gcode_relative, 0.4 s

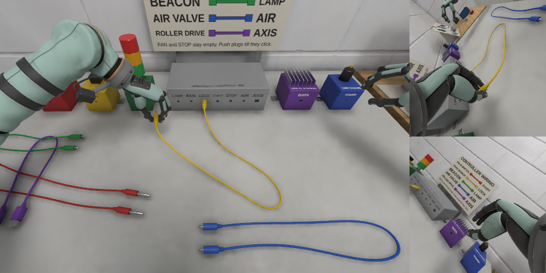R 539 -350 168, 58 28 -77, 69 33 64, 21, tips 13 23 105, 18 56 105, 3 56 105. L 559 119 79, 0 0 -100, -12 99 0, 8, tips 12 -28 105, 17 -49 105, 3 -49 105. Base. Head 0 34. Camera 211 -3 409, 66 0 -75, 0 -100 0

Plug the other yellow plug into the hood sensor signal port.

T1 G91 G1 X0.2 Y0.5 Z0.0 A0.0 B0.0 C0.0 S20.7
T2 G91 G1 X0.3 Y0.4 Z-0.2 A0.0 B0.0 C0.0 S0.0
M100 (base) -1.0 118.8 0.3
